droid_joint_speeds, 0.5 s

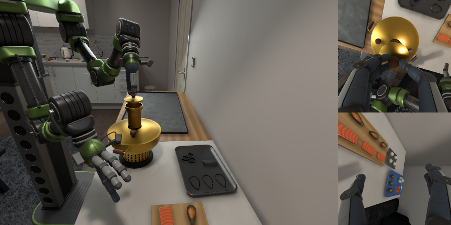R joints 39 17 111 4 -106 7, 554 -605 209, 67 -58 -46, 28 -39 88, 126, tips 0 -75 146, 12 74 147, -12 74 147. L joints -43 51 86 18 -100 161, 525 -244 333, 0 1 -100, 31 -95 -1, 14, tips 0 15 145, 12 -16 146, -12 -15 146. Torso joints 647. Camera 664 -884 547, 2 91 -42, 100 0 4

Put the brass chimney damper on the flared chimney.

[0.00, 0.00, 0.00, 0.00, 0.00, 0.00, 0.00, 0.000, 0.000, 0.000, 0.000, 0.000, 0.000, 0.000, 0.000, 0.000, 0.00, -0.01, -0.01, 0.00, 0.01, 0.00, 1.00, 0.000, 0.000, 0.000, 0.000, 0.000, 0.000, 0.000, 0.000, 0.000, 0.000]
